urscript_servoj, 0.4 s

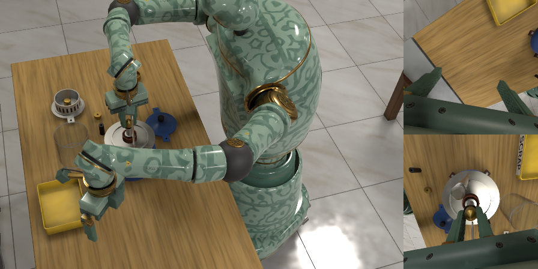R joints 114 3 -84 88 -124 120 125, 487 53 192, 0 0 -100, 98 18 0, 22. L joints 142 47 -120 63 155 -122 12, 607 419 289, -1 -1 -100, -66 -75 2, 110. Torso joints 169. Base. Camera 636 1118 1361, -22 -62 -75, -96 28 5
servoj([1.9850, 0.0524, -1.4646, 1.5351, -2.1665, 2.0862, 2.1802]) # right
rq_move(204) # right
servoj([2.4818, 0.8152, -2.0930, 1.0956, 2.7011, -2.1246, 0.2134]) # left
rq_move(0) # left
set_torso([0.169])
set_base([0.000, 0.000, 0.0000])

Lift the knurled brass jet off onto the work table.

servoj([2.0639, 0.0576, -1.5525, 1.5309, -2.0178, 1.9719, 1.3549]) # right
rq_move(254) # right
set_base([0.000, 0.000, -0.0002])
